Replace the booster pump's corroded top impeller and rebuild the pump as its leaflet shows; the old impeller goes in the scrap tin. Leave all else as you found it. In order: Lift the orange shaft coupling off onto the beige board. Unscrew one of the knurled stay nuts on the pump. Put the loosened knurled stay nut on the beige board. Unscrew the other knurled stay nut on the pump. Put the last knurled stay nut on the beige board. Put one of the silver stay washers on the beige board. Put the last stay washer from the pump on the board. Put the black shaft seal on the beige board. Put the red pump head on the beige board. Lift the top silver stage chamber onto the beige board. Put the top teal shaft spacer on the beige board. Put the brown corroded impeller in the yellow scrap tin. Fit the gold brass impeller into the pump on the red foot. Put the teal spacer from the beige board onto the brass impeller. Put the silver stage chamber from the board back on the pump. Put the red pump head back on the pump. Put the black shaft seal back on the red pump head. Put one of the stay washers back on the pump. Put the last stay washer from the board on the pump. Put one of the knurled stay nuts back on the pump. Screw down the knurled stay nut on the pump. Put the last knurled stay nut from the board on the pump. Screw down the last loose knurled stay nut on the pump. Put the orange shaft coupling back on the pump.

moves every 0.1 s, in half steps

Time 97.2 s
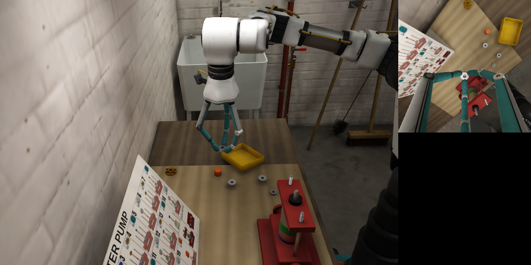C533 R505621425500600500598500519017t500486700i513507699m487508699e550566503

R418542586500514500500e503530533
R418550584500512500500e502530527
R422560583500512502500e500534524
R427568578502512502500e499540518
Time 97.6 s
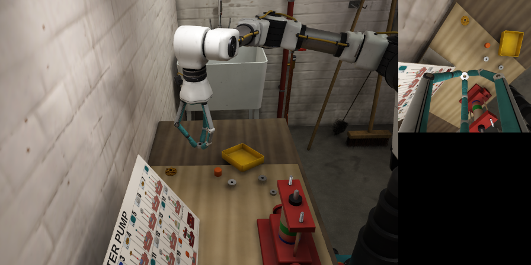C533 R490630441501600500599499511017t500486700i513507699m487508699e550571509

R432578572502512502500e498546514
R439588565502512502500e495550507
R445600556500510502500e497554506
R454608549500510502500e496560501
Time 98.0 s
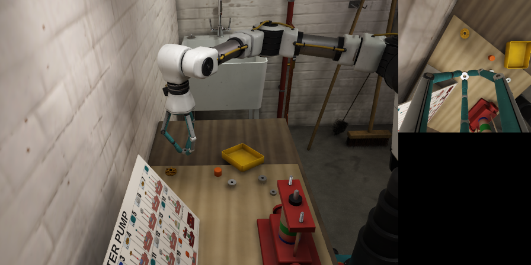C533 R478646453501600500600499504017t500486699i513507699m487508699e550580511

R464614539500510502500e496570497
R473622530502508502500
R481624519502508502500
R490622511
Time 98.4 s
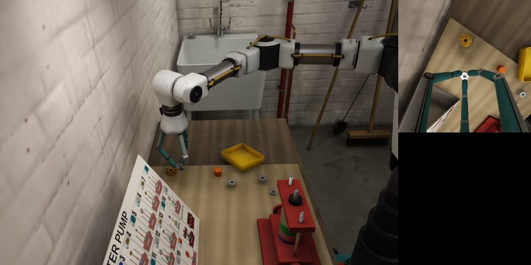C533 R472667460500600500600500498017t500486700i513507699m487508699e550592510

R497608504500504500500
R500590500
R500564498
R502542498
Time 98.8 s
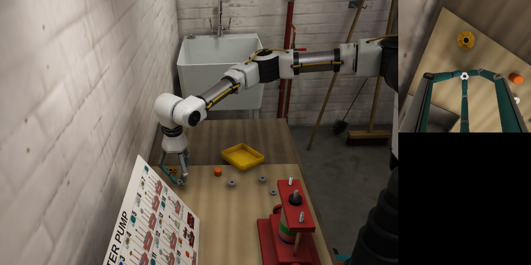C533 R471684461501600500600499497017t500486700i513507699m487508699e550601508

hold
R502506498
hold
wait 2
Rt500504499i497497499m504497499
